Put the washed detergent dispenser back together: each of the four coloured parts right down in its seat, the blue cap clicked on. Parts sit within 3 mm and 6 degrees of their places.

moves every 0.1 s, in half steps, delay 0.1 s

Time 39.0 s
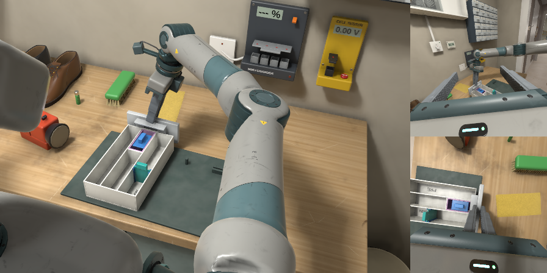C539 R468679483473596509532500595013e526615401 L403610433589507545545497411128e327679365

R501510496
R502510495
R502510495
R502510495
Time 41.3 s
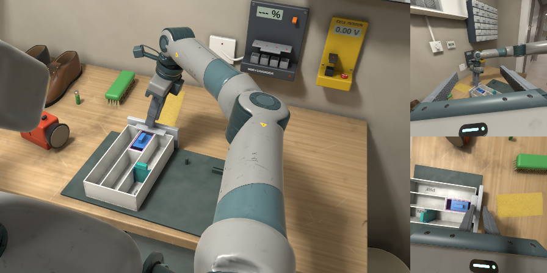C539 R468678483474596510532499595034e527614401 L403610433589507545545497411128e327679365

R512422468513502489513
R516412454520504485500
R520412442524504479510
R519416440524504479500
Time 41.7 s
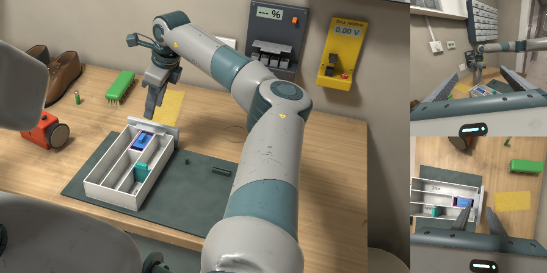C539 R470666478480596518533489594057e535609400 L403610433589507545545497411128e327679365

R518426443522504479503
R515444457518502485500
R510460469513502489500
R507480483
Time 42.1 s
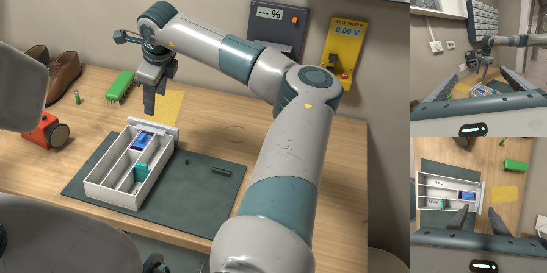C539 R473653469492594533533471590060e546598396 L403610433589507545545497411128e327679365

hold
hold
hold
R501496497
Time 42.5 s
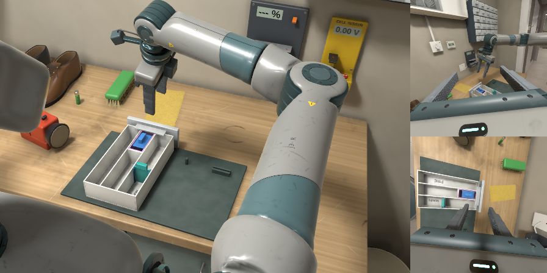C539 R473653468493594533533470590060e547597396 L403610433589507545545497411128e327679365

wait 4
R501496497
hold
hold
R501498497
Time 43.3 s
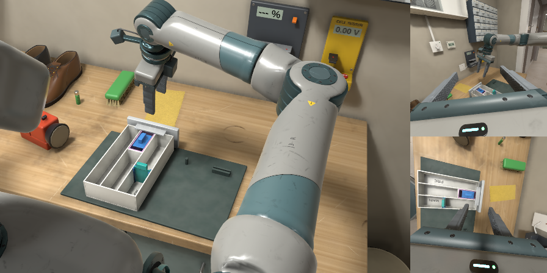C539 R473652468493594533533471590060e547597396 L403610433589507545545497411128e327679365

hold
hold
hold
hold
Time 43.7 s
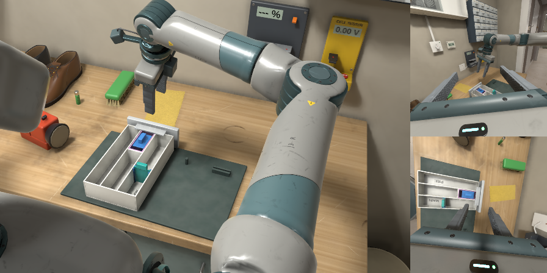C539 R473652468493594533533471590060e547597396 L403610433589507545545497411128e327679365

hold
hold
hold
